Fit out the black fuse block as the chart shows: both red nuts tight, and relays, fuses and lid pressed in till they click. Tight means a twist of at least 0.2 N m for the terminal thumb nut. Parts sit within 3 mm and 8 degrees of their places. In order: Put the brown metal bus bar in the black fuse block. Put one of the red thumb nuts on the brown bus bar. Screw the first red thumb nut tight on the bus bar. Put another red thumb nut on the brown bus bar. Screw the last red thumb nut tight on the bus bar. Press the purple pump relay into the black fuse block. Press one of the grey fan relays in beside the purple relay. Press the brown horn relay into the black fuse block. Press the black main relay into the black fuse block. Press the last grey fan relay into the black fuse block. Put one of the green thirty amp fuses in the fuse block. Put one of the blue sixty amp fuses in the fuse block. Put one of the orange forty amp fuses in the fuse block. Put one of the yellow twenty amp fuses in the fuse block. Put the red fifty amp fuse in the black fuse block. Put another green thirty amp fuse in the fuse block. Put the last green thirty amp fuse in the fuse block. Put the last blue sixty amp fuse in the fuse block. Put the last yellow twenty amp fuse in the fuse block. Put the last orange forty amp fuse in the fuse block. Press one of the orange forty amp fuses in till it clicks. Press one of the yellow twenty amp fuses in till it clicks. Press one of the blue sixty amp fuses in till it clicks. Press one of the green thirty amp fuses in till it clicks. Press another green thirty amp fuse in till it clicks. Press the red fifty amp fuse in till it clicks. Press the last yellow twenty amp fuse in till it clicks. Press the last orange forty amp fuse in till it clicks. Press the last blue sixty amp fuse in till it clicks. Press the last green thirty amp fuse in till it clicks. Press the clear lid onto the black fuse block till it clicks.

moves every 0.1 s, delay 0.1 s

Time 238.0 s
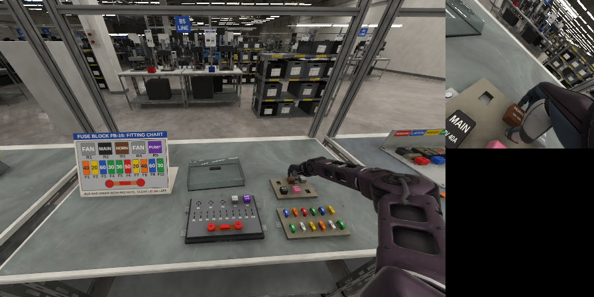C536 R584639380500600500495500600027t513512604i512566605m505537562r492534555l482533550e590565297 E486535

hold
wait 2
R498499498
hold
hold
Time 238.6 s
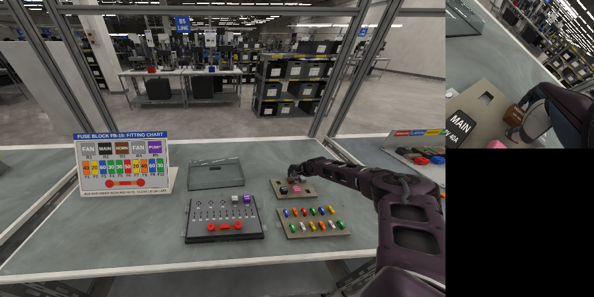C536 R584639380500600500495500600027t513512604i512566605m505537562r492534555l482533550e590565297 E486535

hold
R498499498t500505500i500495500
hold
R498499498i500495500
Rt500504500i500495500
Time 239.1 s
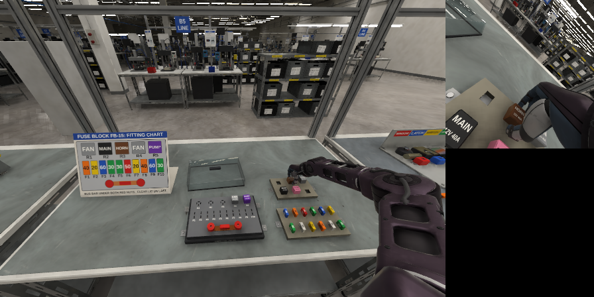C536 R583639379500600500495500600020t513516604i512561605m505537562r492534555l482533550e590565297 E486535

Ri500495500
Rt500503500i500495500
Rt500503500i501495500
R499497499t500503500i501500500
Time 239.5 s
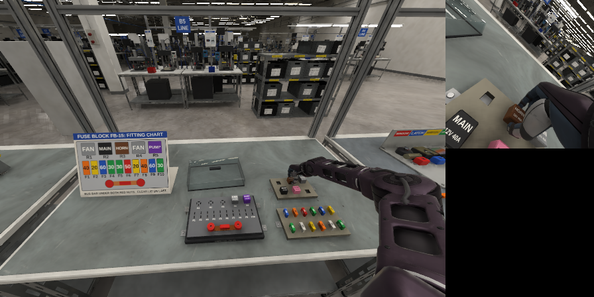C536 R583639379500600500495500600016t513519604i512558606m505537562r492534555l482533550e590565297 E486535

R499488499t500499500i500498499e502493499
R497476498t501515497i502483495m500500499r500500499l500500499e506486495
R489466495t503530489i505468486m500500497r500500497l500500498e509481493
R478462491t505541479i508462477
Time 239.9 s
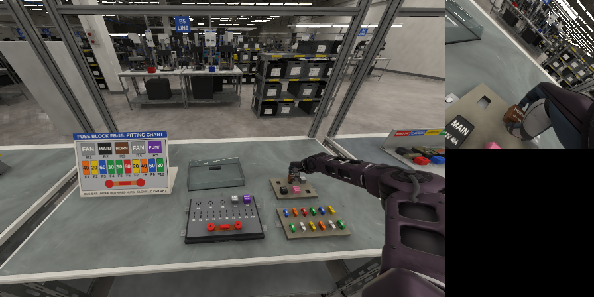C536 R582631379500600500495500600013t513520604i513555605m506537561r492534554l482533549e592559295 E486535

R464473485i508463478m500500497l500500498
R453488481t505541478i508463477m500500497r500500498l501500498
R447497480t505540479i508462477r500500498
R446499481m500500497r500500498l500500498
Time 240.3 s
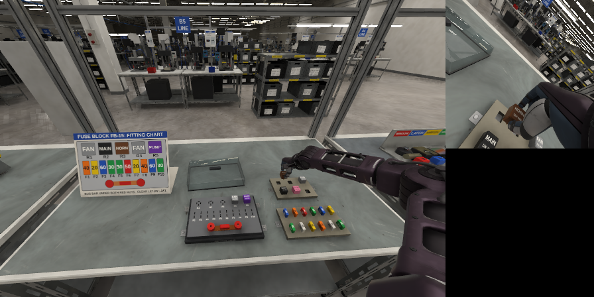C535 R564624372500600500495500600011t513523604i513556605m506537557r492534552l483533547e594555293 E486535

R446500480
R448500480t505538480i509460476m500500498r500500498l500500498e489498512
R447500480m500500498r500500498e484497516
R446499480e480498519
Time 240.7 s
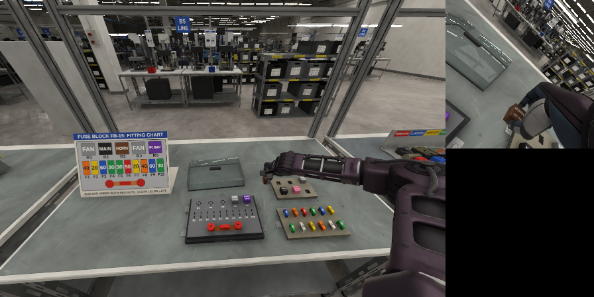C535 R541624364500600500495500600011t513523604i512556605m506537555r492534550l482533545e589554298 E486535

R447499480m500501498r500501498l500501498e479500519
R447499480e476500520
R447500479e470502522
R448500480e469501521
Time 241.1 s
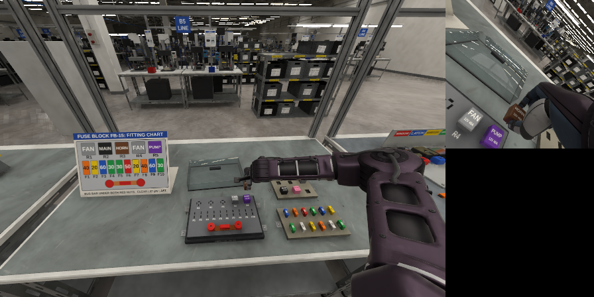C536 R519623356500600500495500600012t513523604i512556605m506538553r492535548l482534543e578554307 E486535

R447502480e462503522
R450506481r500501499l500501500e462507520
R466516486e471510513
R483522493e484515506
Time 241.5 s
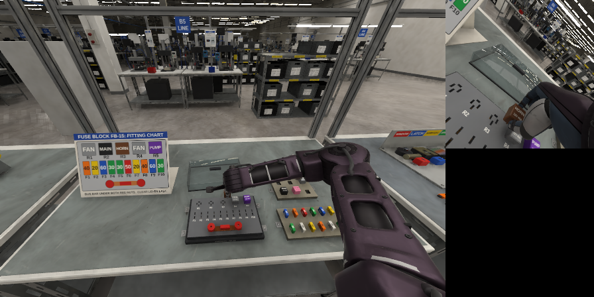C536 R500627348500600500495500600012t513523604i512556605m506538553r492535547l482535543e564557315 E486535

R495516497e494511502
R499506498
hold
hold
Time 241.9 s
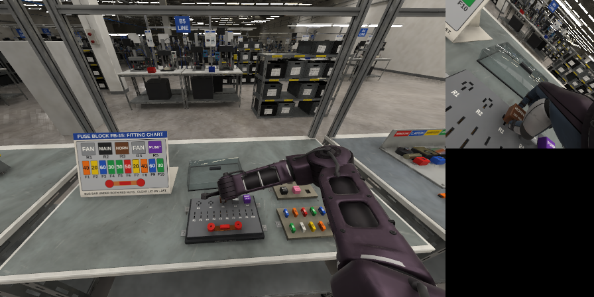C536 R498632348500600500495500600012t513523604i512556605m506538553r492535547l482535543e561560316 E486535

R499501500500499501500
R500502500500498502500
R500506500
R499508499
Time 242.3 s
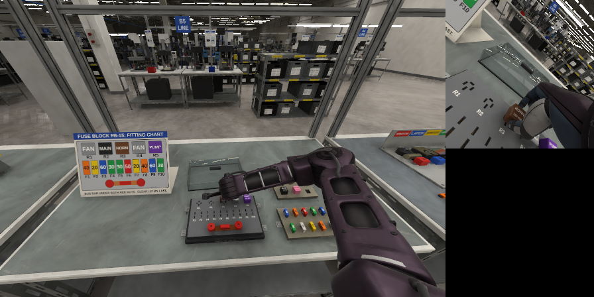C536 R498633348498600500493500600012t513523604i512556605m506538553r492535547l482535543e562561315 E486535

R499506499
hold
R500503499
hold
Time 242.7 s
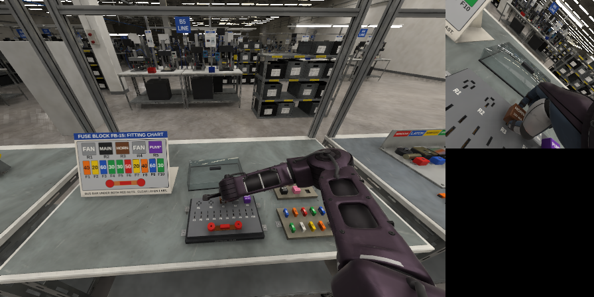C535 R498634348498600500493500600012t513523604i512556605m506538553r492535547l482535543e562562316 E486535

hold
R499506499
R499510499
R499515499
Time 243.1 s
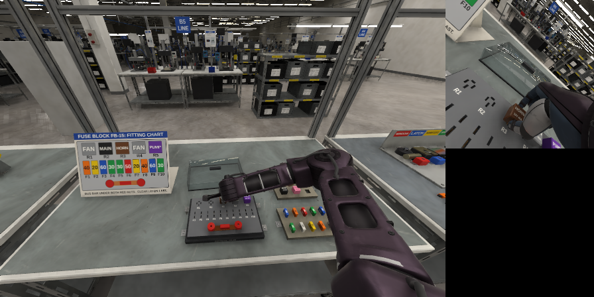C535 R498635349498600500493500600012t513523604i512556605m506538553r492535547l482535543e562563316 E486535

R500518500
R501517500499500500500
hold
hold
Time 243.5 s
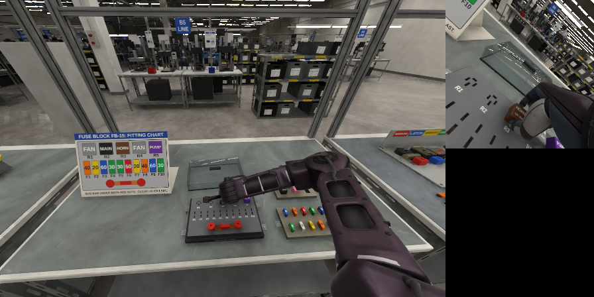C535 R498636349497600501493499600011t513523603i512557605m506538553r492535547l482535543e562564317 E486535

R500508500
R500503500
R500500500
R499497500
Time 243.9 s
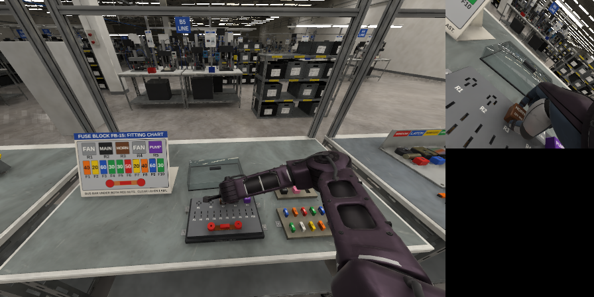C535 R498636348498600500493500600011t513523604i512557605m506538553r492535547l482535543e562564315 E486535

R499497500e498495501
hold
hold
R499498500t503530487i506468485
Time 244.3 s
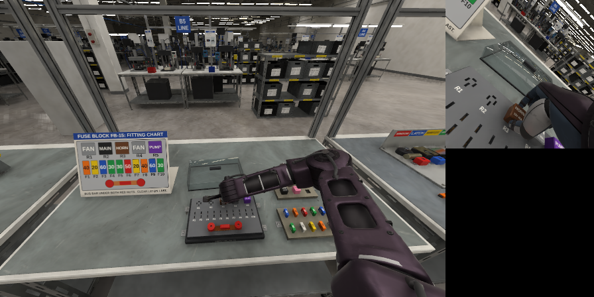C536 R498636348498600499493500600012t513522604i513556605m506538553r492535547l482535543e562563315 E486535

Rt501511497i502488497
R499497500t500499500i500501500
R501494500t500498500i500504500
R507484501t500496499i500506500
R517476502t500491499i500511500m500499504r500500503l501498502
R533481506t500491500i500506500m500500505r500499503l500499502
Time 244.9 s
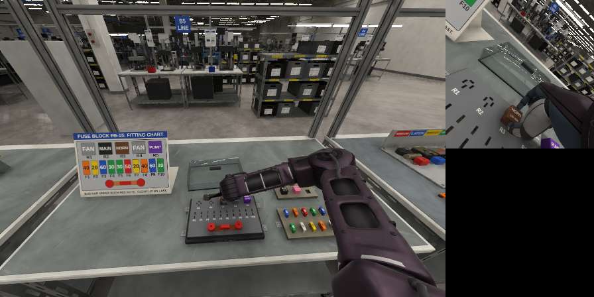C536 R500631349498600500493500600019t513518604i513561605m506538553r492535547l482535543e567559314 E486535

R547491509t500495501m500500505r500499506l500498505e539491481
R553497510500501499500m500500505r500500504l500499503e539494477
R553499510r500500503e537497475
R553500510t500501500m500499504r500500502l500500501
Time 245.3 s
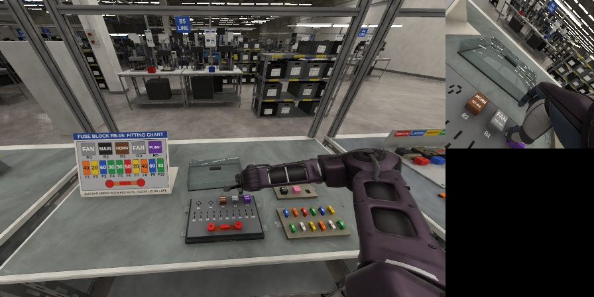C536 R520627353498600500494500600028t513511604i513566605m506537559r492535553l482533547e582557304 E486535

R553500511500500499500l500500501
R555500511r500500502
R555499511r500499502l501500502
R554499511
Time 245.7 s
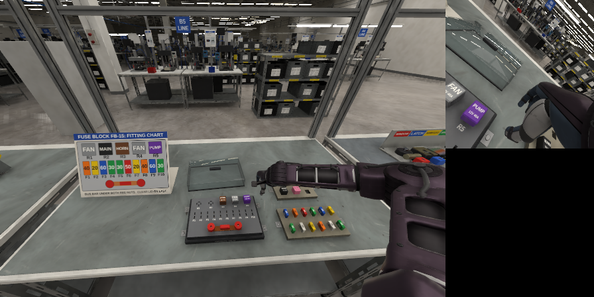C536 R544628358499600500494500600026t513512604i513566605m506536562r492534554l482533548e595557292 E486535

R551502511500501499500
R547511510l500500501
R539521508
R523526505
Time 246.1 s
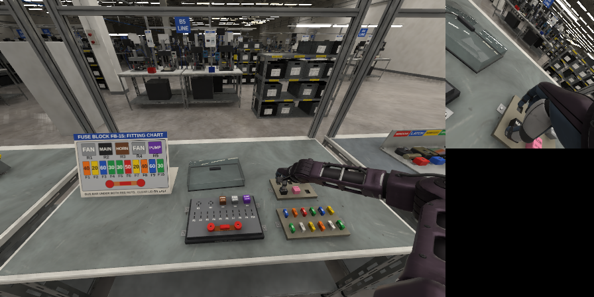C535 R566631363499600499495501600026t513512604i513566605m506536562r492533556l482533550e598559287 E486535

R507526501
R499517499
hold
hold
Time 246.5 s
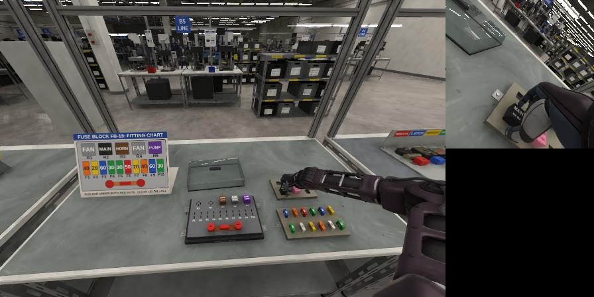C536 R570640363499600500495500600026t513512604i513566605m506536562r492533556l482533550e597561288 E486535

hold
Rt500505500i500495500
hold
hold
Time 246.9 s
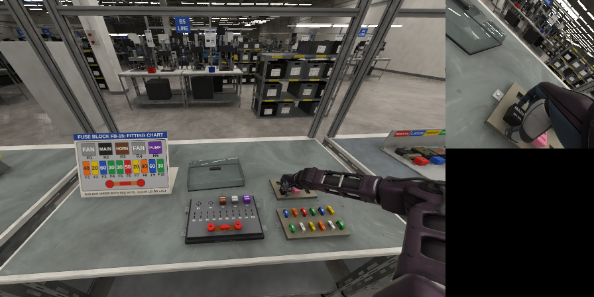C535 R569640364499600500495500600023t513514604i513564605m506536562r492533556l482533550e597561289 E486535

Rt500504500i500496500
Rt500504500i500496500
hold
Rt500504500i500496500
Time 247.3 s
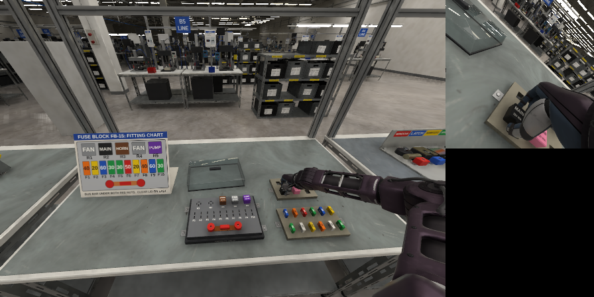C536 R569640364499600500495500600016t513519604i513559605m506536562r492533556l482533550e597561289 E486535

Rt500504500i500496500
Rt500507499i501494499
Rt502523492i504478492m500500498r500500498l500500498
Rt504536483i506466482m500500497
Rt505539479i507463478r500500497l501500498
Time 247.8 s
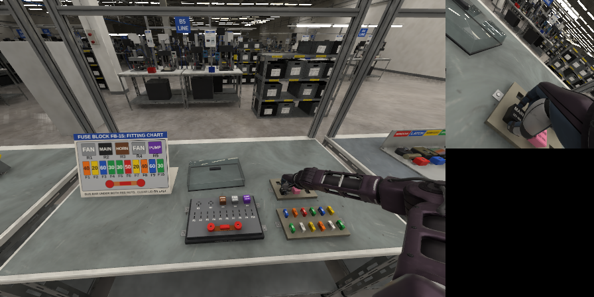C536 R569640364499600500495500600012t513522604i514557605m506537562r492533555l482533549e597561289 E486535

R499498500t505539479i506462477m500500497l501500498
R499489499m500500497r500500497
R497478499l500500498
R490467498t505537480i508461477m500500497r500500498l500500498
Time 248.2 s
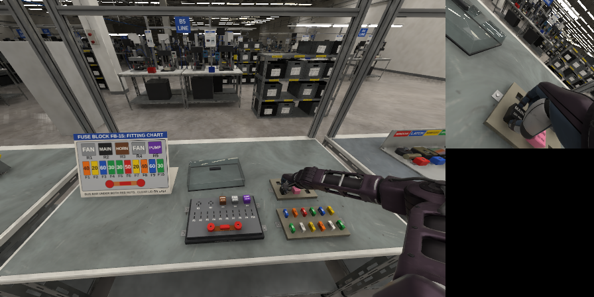C536 R569637363499600500495500600010t513524604i513558605m506537558r492533552l483533547e598560287 E486535

R480463495i508460477r500500498
R466473492
R454488490m500500498r499500498l500500498
R447496490
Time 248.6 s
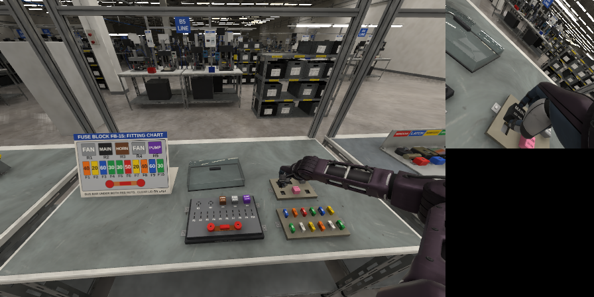C535 R559625362500600500495500600010t513524604i513558605m506537555r492533550l483533545e598558288 E486535

R447499490
R448500489m500501499r500501499l500501499
R448500489
R447500489
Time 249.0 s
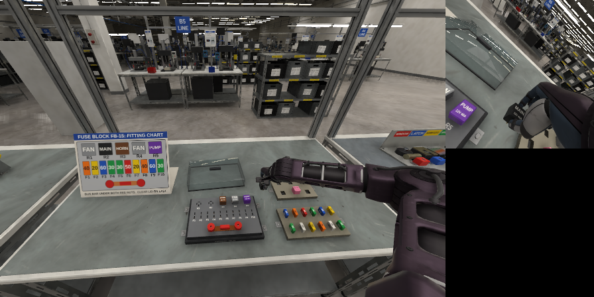C536 R536624357500600500495500600011t513524604i513558605m506537554r492533548l482534544e589559298 E486535

R446499489
R447499489
R447499489m500500499r500501499l500501499e459489528
R448500489e456487525
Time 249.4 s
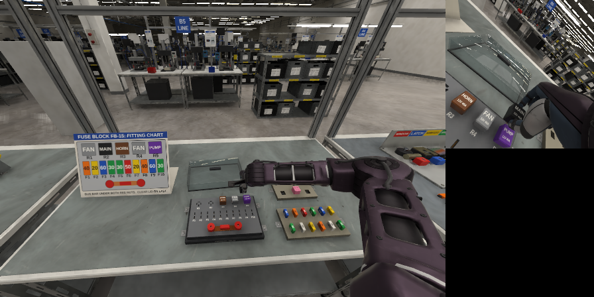C536 R514624353500600499495501600011t513524604i513558605m506538553r492534548l482534543e574558310 E486535

R447499489e456496522
R448502488e453500519
R452506489r500501500
R468516493e466503509
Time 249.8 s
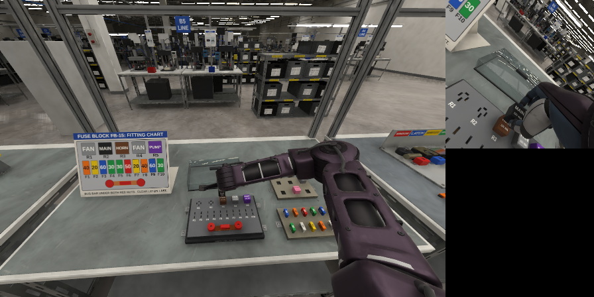C536 R492625348500600499495501600011t513524604i513558605m506538552r492535547l482535542e554558318 E486535

R484523496
R495515498
R499505498
hold
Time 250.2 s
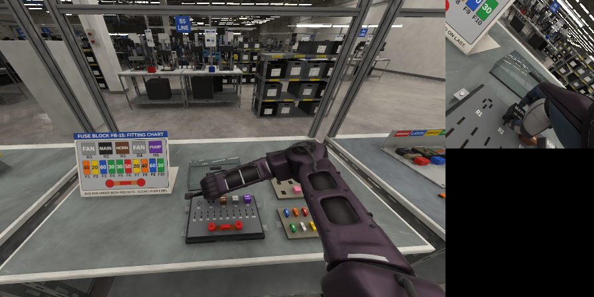C536 R485632347500600499495501600011t513524604i513558605m506538552r492536547l482535542e549560319 E486535

hold
R499500498501499501500
R500502498502499502500
R500506498
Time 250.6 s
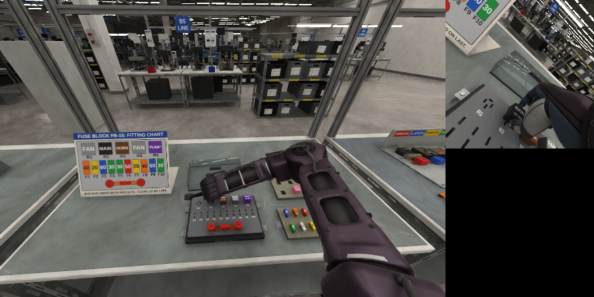C536 R485632347499600500494500600011t513524604i513558605m506538552r492536547l482535542e550560319 E486535

R500508499
R499506499501500500500
hold
R500503499
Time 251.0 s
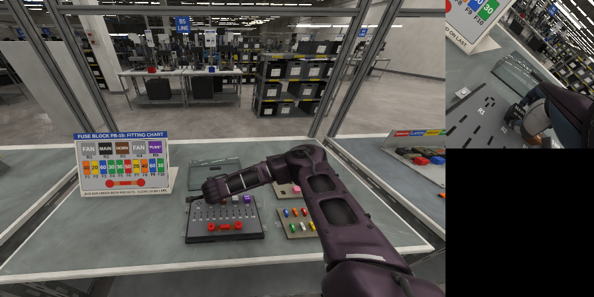C535 R485634347498600502494498600011t513524604i513558605m506538552r492536547l482535542e550562319 E486535

hold
hold
R500506499
R500510499
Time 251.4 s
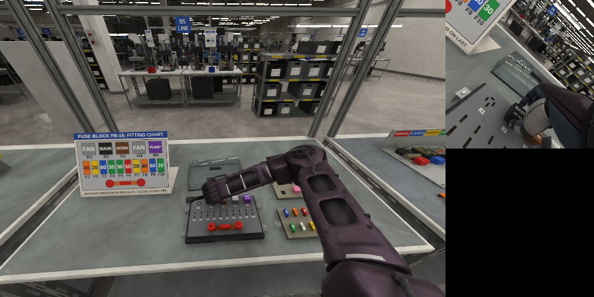C535 R485634347497600502494498600011t513524604i513558605m506538552r492536547l482535542e550562319 E486535

R500514500
R500518500
R500517500t505537479i508461478
R500513500
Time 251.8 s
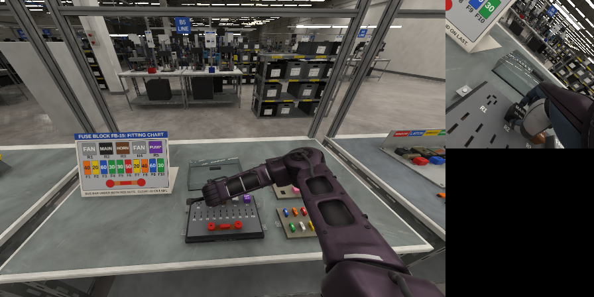C535 R485636348497600503494497600010t512525603i512558605m506538552r492536547l482535542e549564320 E486535

hold
hold
R500507501
R500502501
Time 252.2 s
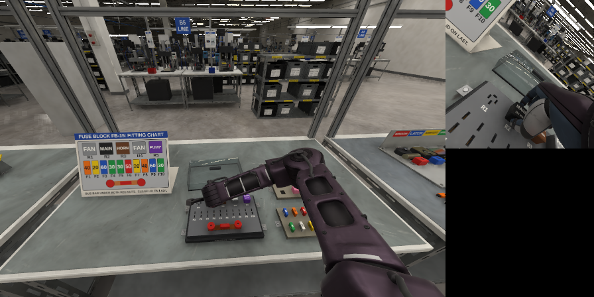C535 R485636348497600503494497600010t512526603i512560604m506538552r492536547l482535542e549564320 E486535

R500499501
R500497501
hold
R499497501
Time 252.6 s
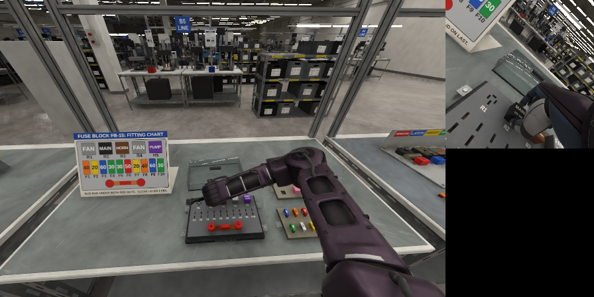C535 R485636347498600501494498600010t513526603i512559604m506538552r492536547l482535542e550563319 E486535

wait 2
R499498501t502520493i503477493
Rt500501500i500500501
R500497500t500498500i500503500
R501495500t500497500i500505500e502494500
R507485502t500490500i500509500m500499502r500500501l500500501e509488499
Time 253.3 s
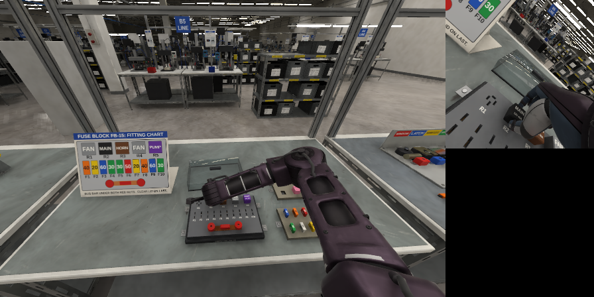C536 R485635347498600502494498600015t513522604i512561605m506538552r492536547l482535542e550563319 E486535

R515477504t500489500i500507500m500499506r500497503l500498504e518483497
R531481508t500490500i500502500m500499507r500499505l500499503e530485493
R545490512t500496500i501499500m499500507r500499503l501498505e539489487
R552496513499500499500t500500501r500500502
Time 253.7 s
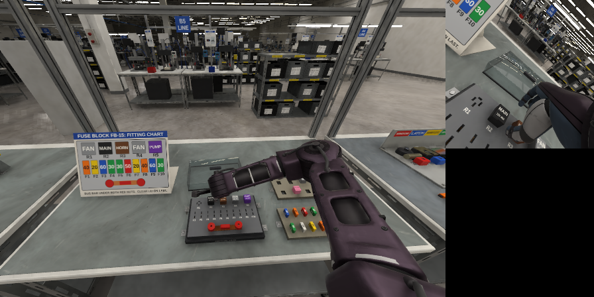C536 R495628350498600502494498600028t512511604i512567605m506536558r492534551l482534546e563556315 E486535

R552499514m500500503r500501503l501499503
R551500514r500500503
R551499514t500501500m500500501l500500501e535497478
R551499514r500500502l500500501e530496479
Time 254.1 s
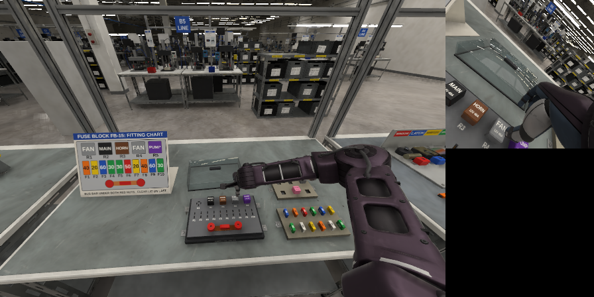C536 R518627356498600501494499600027t512512605i513566605m505536562r492534554l482532549e579555307 E486535

R552499515e527498479
R552500515
R552500514
R552499515500501499500e520507481
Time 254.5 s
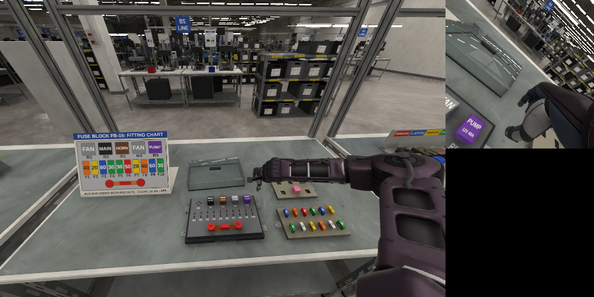C536 R541627363498600501494499600026t513512605i513566605m505536562r492534555l482532550e590555297 E486535

R550499514e514505483
R551500514
R552499515500500499500
R552499515
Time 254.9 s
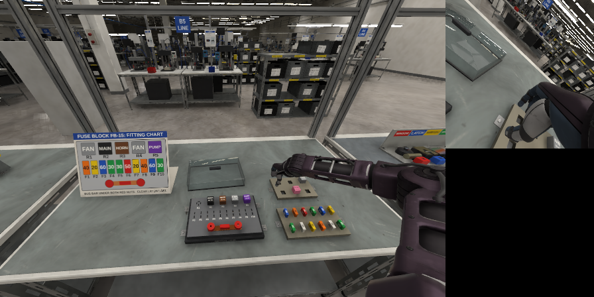C536 R563627370499600501495499600026t513512605i513566605m505536562r492534555l482532550e595556292 E486535

R551499514
R551500514500500499500
R549502514
R543510513
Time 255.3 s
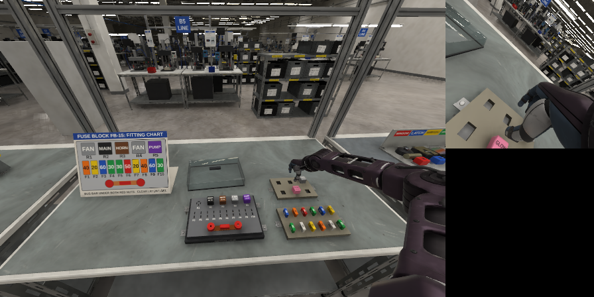C535 R586627376499600500495500600026t513512605i513566605m505536562r492534555l482532550e595559292 E486535

R535520510
R521527505500500499500
R507526501
R500515499
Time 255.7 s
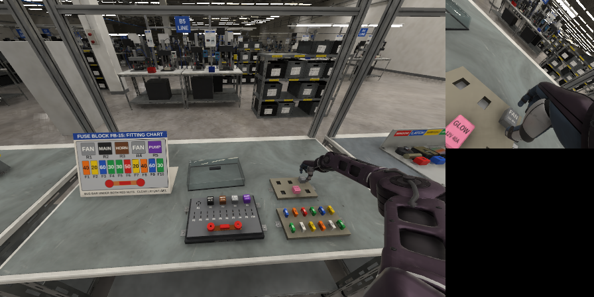C536 R599637380500600500495500600026t513512605i513566605m505536562r492534555l482532550e589568296 E486535

R498505499
R498499499500500500500
hold
hold
